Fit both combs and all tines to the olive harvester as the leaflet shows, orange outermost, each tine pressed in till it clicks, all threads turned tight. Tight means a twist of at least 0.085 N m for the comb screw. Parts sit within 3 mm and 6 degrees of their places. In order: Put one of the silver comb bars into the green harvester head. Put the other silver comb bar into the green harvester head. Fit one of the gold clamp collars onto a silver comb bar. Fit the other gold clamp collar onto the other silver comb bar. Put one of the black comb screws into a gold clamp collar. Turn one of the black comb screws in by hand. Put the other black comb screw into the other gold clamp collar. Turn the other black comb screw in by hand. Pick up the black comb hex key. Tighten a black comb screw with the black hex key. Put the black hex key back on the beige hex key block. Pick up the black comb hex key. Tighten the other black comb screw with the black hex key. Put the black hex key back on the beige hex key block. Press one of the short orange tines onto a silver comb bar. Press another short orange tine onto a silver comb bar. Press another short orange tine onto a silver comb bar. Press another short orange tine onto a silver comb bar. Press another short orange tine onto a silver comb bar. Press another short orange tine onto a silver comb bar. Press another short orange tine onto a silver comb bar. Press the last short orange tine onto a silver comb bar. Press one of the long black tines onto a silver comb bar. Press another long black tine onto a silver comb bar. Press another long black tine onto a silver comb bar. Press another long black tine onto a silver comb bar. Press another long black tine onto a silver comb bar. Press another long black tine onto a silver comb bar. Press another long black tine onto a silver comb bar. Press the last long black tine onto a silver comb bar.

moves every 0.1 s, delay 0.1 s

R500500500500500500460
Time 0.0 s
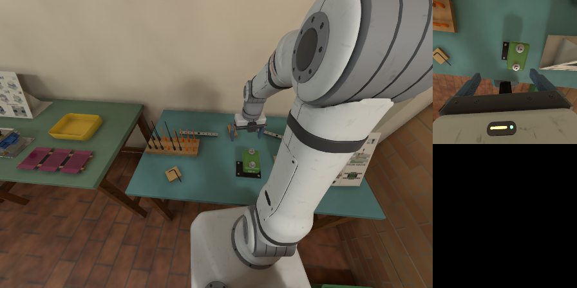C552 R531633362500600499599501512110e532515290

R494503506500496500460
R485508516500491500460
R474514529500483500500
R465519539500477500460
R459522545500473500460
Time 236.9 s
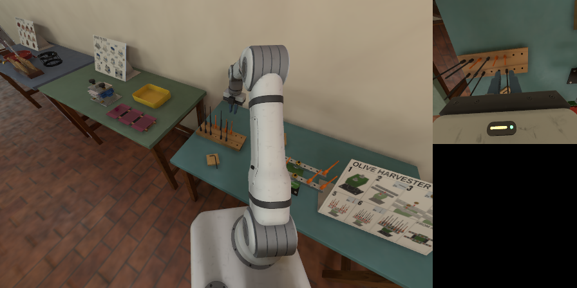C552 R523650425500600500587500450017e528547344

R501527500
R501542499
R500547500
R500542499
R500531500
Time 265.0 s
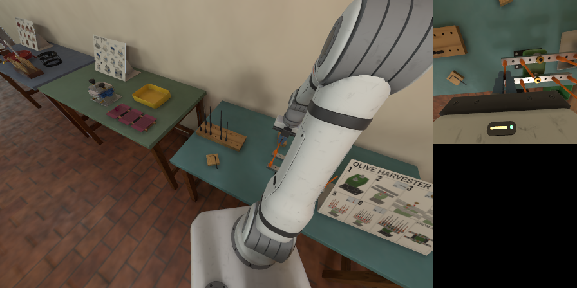C552 R574643364500600500587500450003e547520303

R500497500500500500514
hold
hold
hold
hold
hold
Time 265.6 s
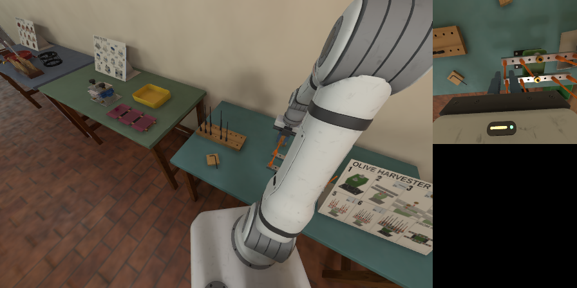C552 R574643365500600500587500450017e547520303

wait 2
R500493500
R500481500
R493472505
R480471515
R466483526
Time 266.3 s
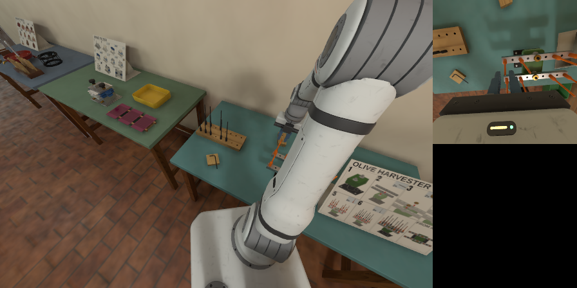C552 R572635366500600501587500450017e544518299

R456499535
R452512538
R450517539
R450517539
R450516539
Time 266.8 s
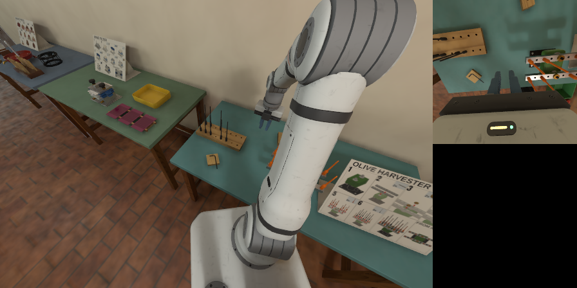C552 R550636383501600500587499450017e538523312

R450516539
R450517539
R451517538
R452516537
R461515530
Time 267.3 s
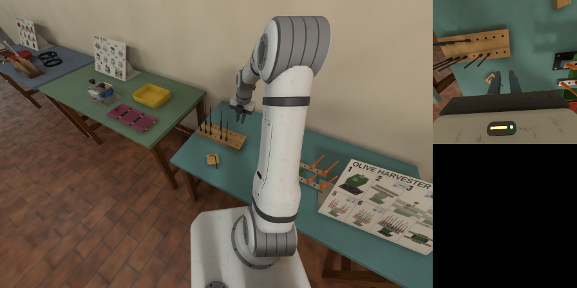C552 R525644402501600500587499450017e528533329

R474514520
R487512511
R494508505
hold
hold
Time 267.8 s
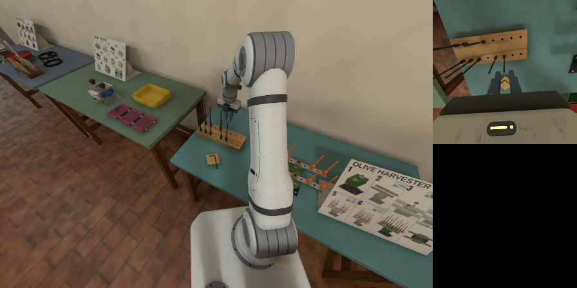C552 R515650410500600500587499450017e524538335

R500500500
R500500500
hold
hold
R500509499
R500519499
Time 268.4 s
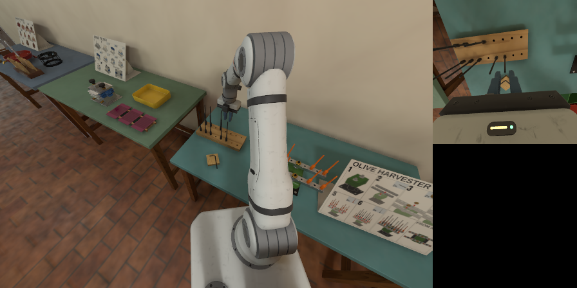C552 R515650410500600500587500450017e524538335

R499523499
R500519500
R500511500
hold
R500500500
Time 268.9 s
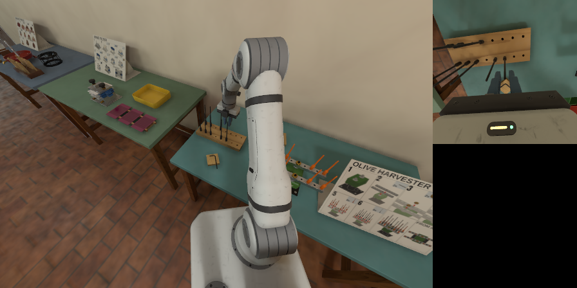C552 R515659410500600500587500450017e524541339

hold
hold
R500500500500500501482
hold
hold
hold
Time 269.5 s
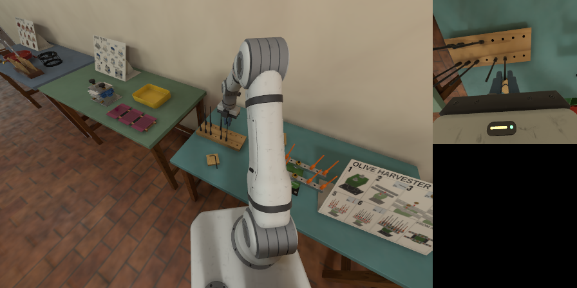C552 R515659410499600500587500450004e524541339

hold
hold
R500492500
R500479500
R504462496
R511448489
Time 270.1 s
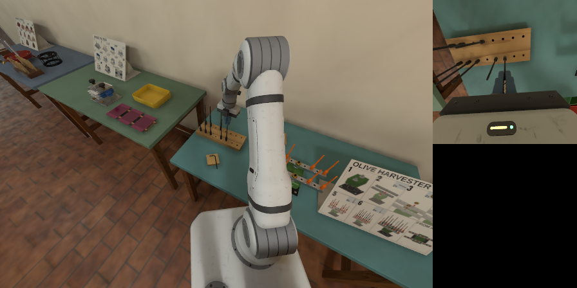C552 R515654410499600500587501450003e525538335

R522445480
R532450471
R540460464
R544468459499500499500
R546472457
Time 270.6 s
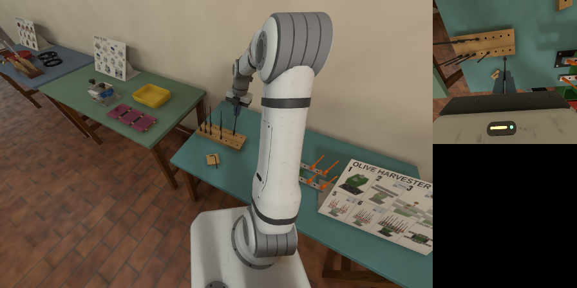C552 R529630397499600501587501450003e532524314

R547474456
R547474456
R548475456
R548475456
R548475456
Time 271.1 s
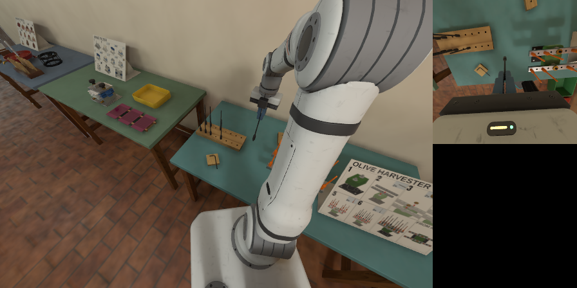C552 R552617376499600501587501450003e537516292

R547474456
R547474457
R548474457
R548475456
R548475456
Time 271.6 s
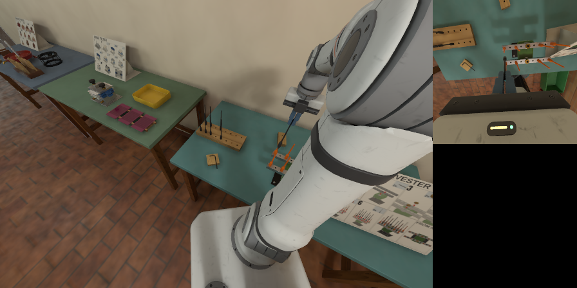C552 R575604354499600501587501450003e536513275

R548475456
R548476456
R549479455
R547494457
R542516462
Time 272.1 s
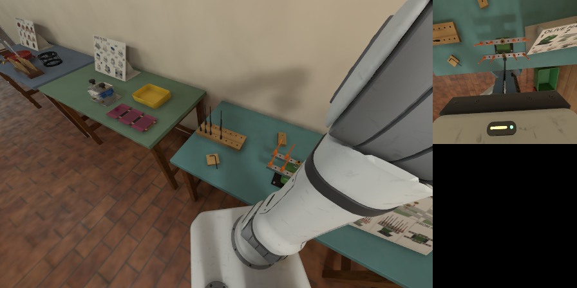C552 R599593332499600501587502451003e533513270

R531540473498500499500
R516555486
R505554496
R501541500
R500525500
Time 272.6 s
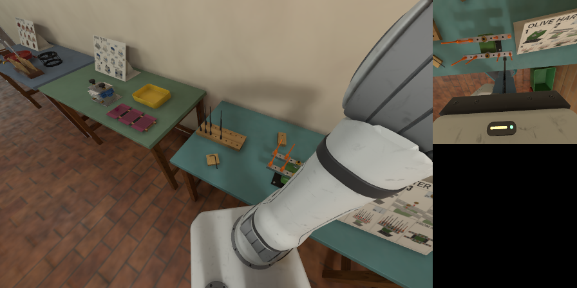C552 R609613323500600500587500450003e541514276

R500514500
R500507500
hold
hold
hold
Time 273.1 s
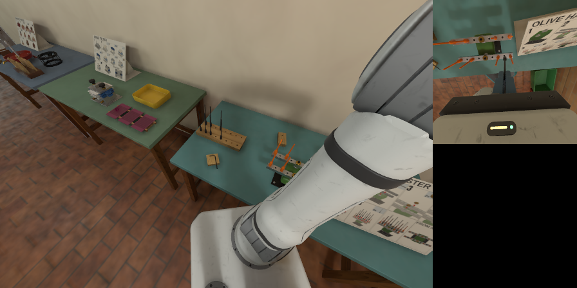C552 R609618323500600500587500450003e543514277

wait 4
R498507499
R496515499
R496518499
R498516500
R499514500
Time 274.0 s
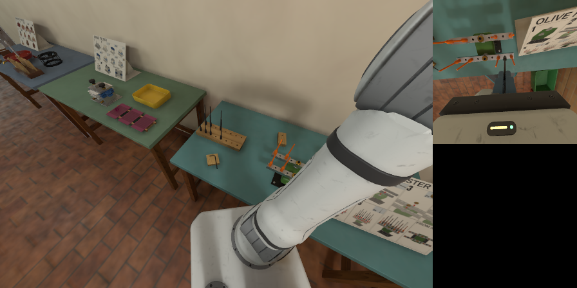C552 R608624323500600500587500450003e545514278

R500513500
R500512500
R500511500
R500510500
R500509500
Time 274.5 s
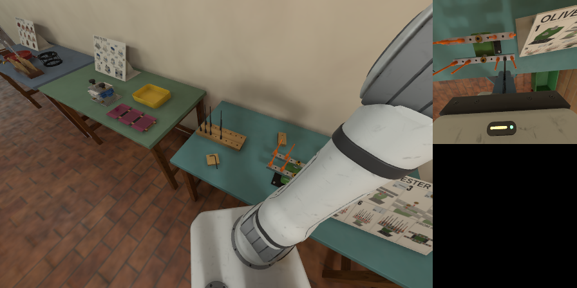C552 R608629323500600500587500450003e548515280

hold
hold
R499508500
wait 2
R499502500
R499498500
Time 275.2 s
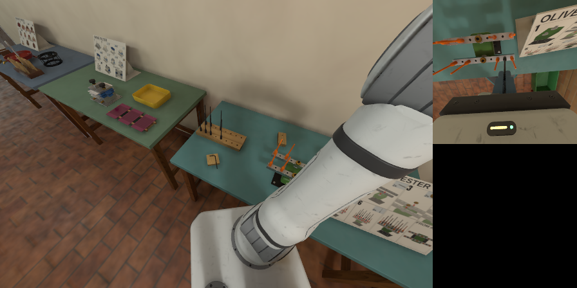C552 R608630323500600500587500450003e548515280

R499497500
hold
hold
R499497500500500501515
hold
hold
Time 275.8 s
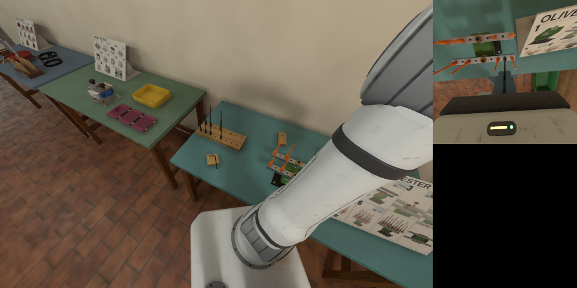C552 R608629323500600500587500450008e547515280

hold
hold
hold
hold
R501500500
R501492500
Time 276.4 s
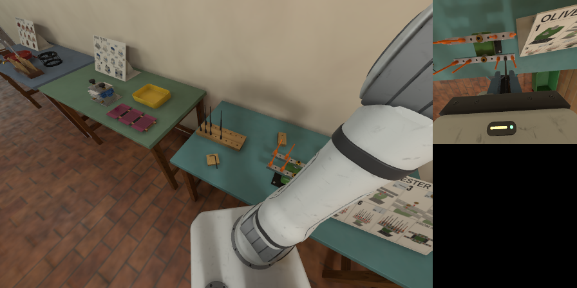C552 R608629323499600500587501450018e547515280

R500478500
R491470507
R477473521
R463487534
R454502543
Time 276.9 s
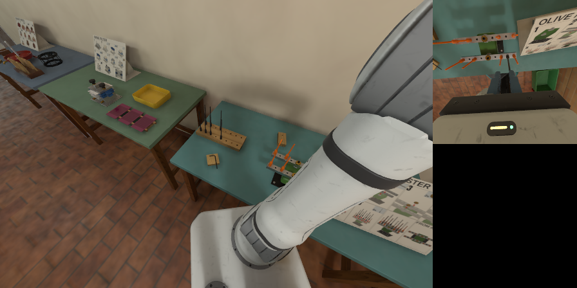C552 R602619328500600500587500450018e540514276

R450513545
R449516546
R449517546
R448517546
R448517547
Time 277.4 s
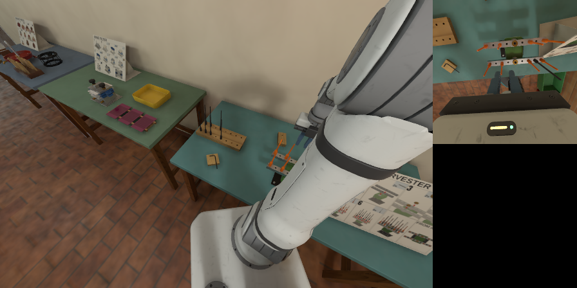C552 R578625350500600499587499450018e540515284

R449517547
R449517547
R449517546
R448517546
R449517546
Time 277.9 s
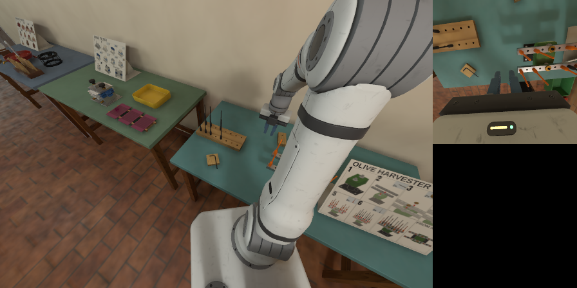C552 R552633373500600499587499450018e538519302

R449517547
R449517547502500501500
R448517547
R449517546
R449517546
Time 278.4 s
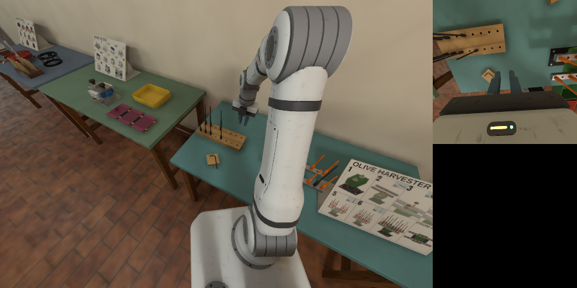C552 R527641396500600500587500450018e529528323

R450517545
R459517537
R473516525
R486513514
R493508507
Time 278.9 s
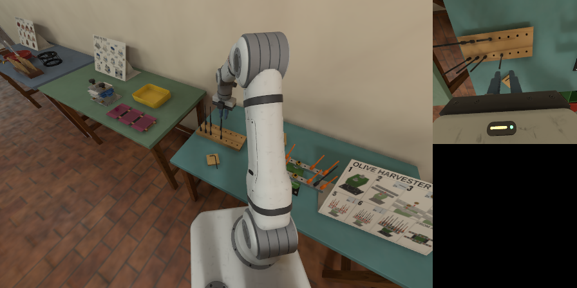C552 R508648413500600500587500450018e521540336

R496504503
hold
hold
hold
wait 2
R501510500
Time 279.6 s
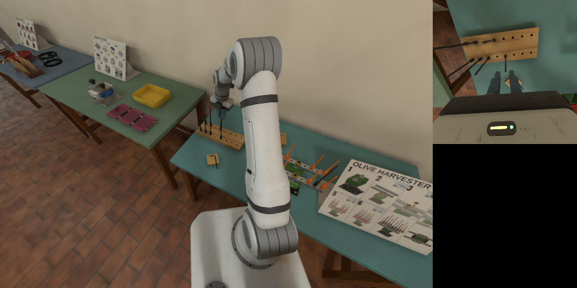C552 R506650414500600500587501450018e520541337

R502519500
R502524499
R501520500
R500511499
hold
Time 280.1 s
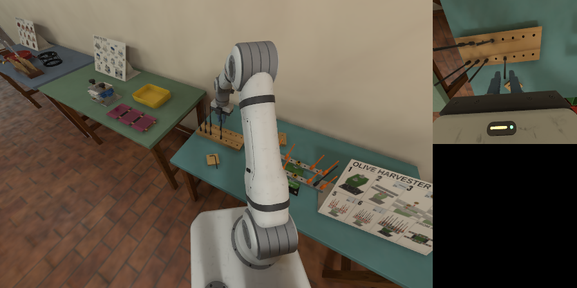C552 R507659414500600500587500450018e520544341

R500500500
hold
hold
R500500499499500499482
hold
R500500500500499500500
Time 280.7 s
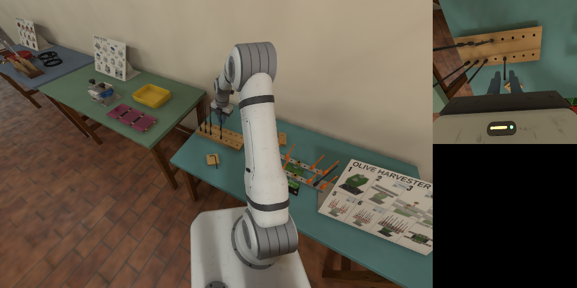C552 R507659414501600500587499450010e520544341

hold
hold
hold
R500492500
R501478499
R510466491
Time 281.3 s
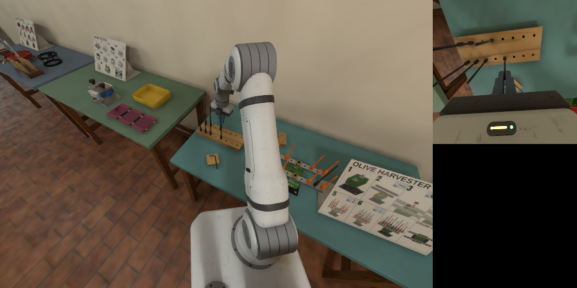C552 R507657414500600500587500451003e520543339

R525463477
R539467464
R546473457
R548479454
R549481453
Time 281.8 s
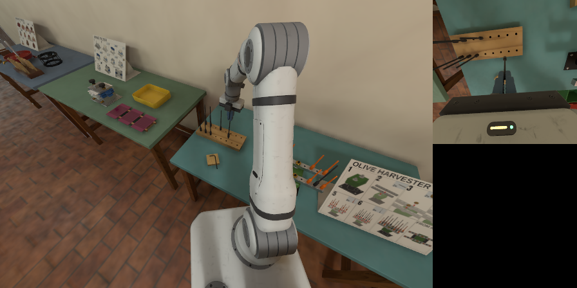C552 R522642400500600501587501451003e529528322

R550481453
R551480454
R550481454
R550481453499501499500
R550481453
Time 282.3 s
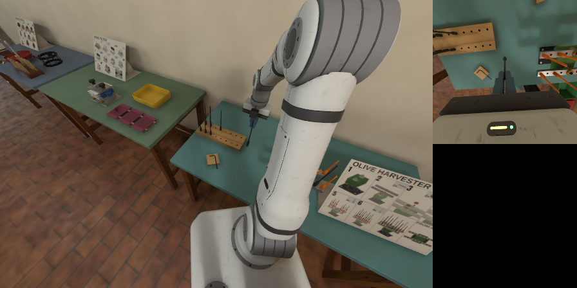C552 R547632377499600501587501451003e537518300

R550480453
R550481454
R550481454
R551481453
R551481453
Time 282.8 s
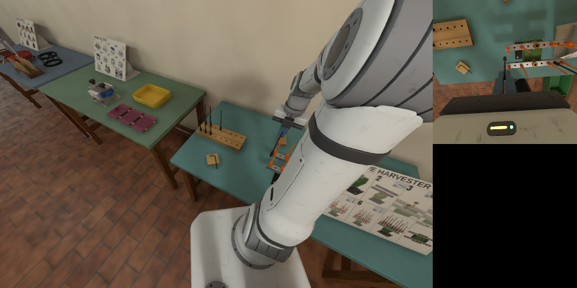C552 R571623354499600501587501450003e538514281

R550481453
R549482455
R541489462498500499500
R527501475
R514509488
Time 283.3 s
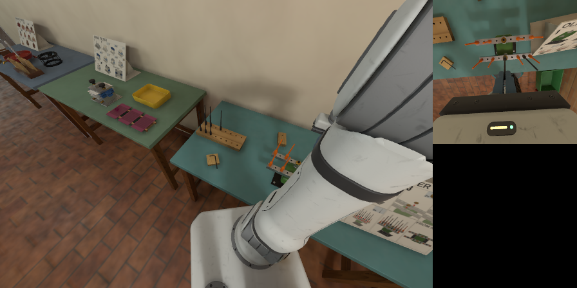C552 R593615333500600501587501450003e537513274

R507509495
R504504497
hold
hold
hold
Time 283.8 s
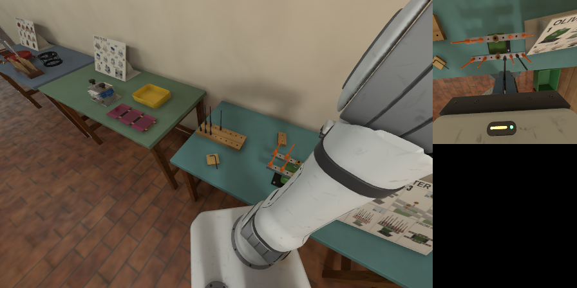C552 R596618331500600500587500450003e538513275

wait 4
R498509498
R497517496
R497520496
R499516498
R500514500
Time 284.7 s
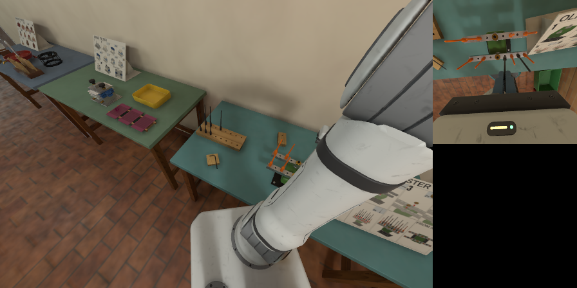C552 R595625329500600500587500450003e540514277

R500513500
R500512500
R500511500
R500509500
R500508500
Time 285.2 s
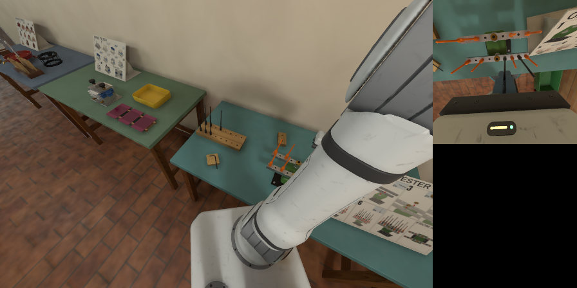C552 R596630330500600500587500450003e542514279

R499508501
hold
hold
R499503500
R499498500
R499497500
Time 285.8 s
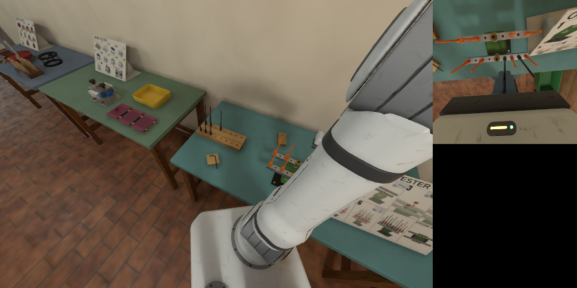C552 R596630329500600500587500450003e542514279

hold
hold
R500497501500500500515
hold
hold
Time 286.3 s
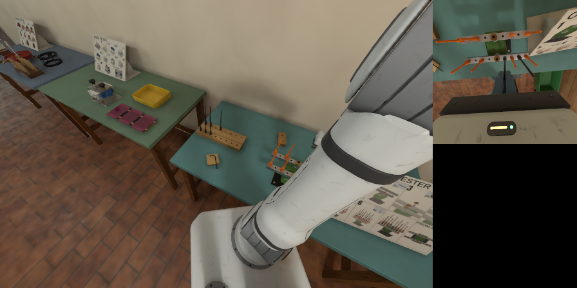C552 R596629330501600500587500450012e542514279

hold
hold
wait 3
R500493500
R500480500
R493471506
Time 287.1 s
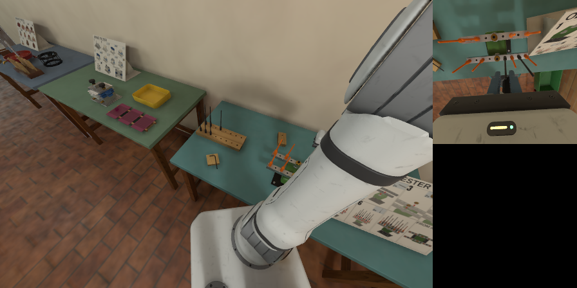C552 R595626330500600500587500450018e540514277

R480472517
R466484529
R457500538
R453512542
R452516543
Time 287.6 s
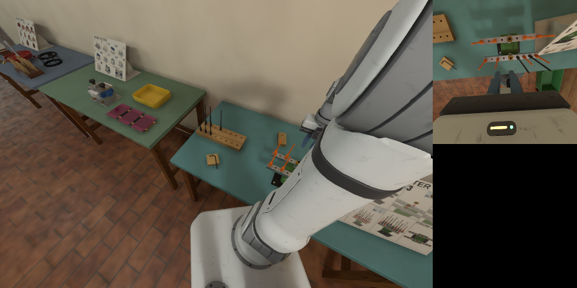C552 R580620344501600499587499450018e537514277

R452517543501500501500
R451517543
R451517543
R451517543
R451516544
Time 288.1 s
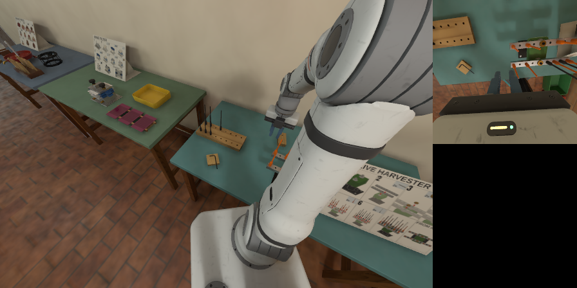C552 R556628365501600499587499450018e538516291

R451517543
R451517543
R451517543
R451517543
R451517543
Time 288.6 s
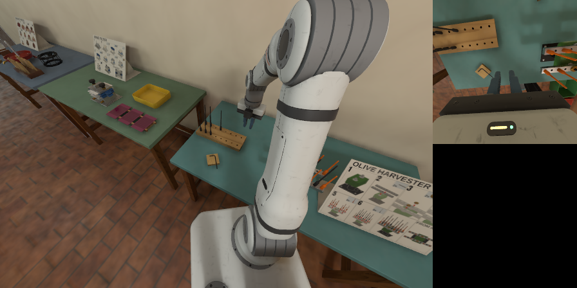C552 R532636386501600499587499450018e532522311

R451517543501500501500
R452517543
R452517543
R452517543
R452517542
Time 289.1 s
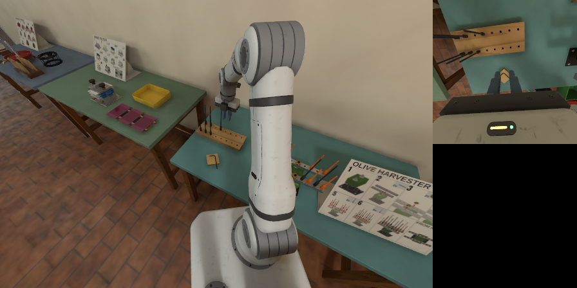C552 R508644407501600500587499450018e521535331

R453517541
R460514535
R472510525
R484506515
R492503508
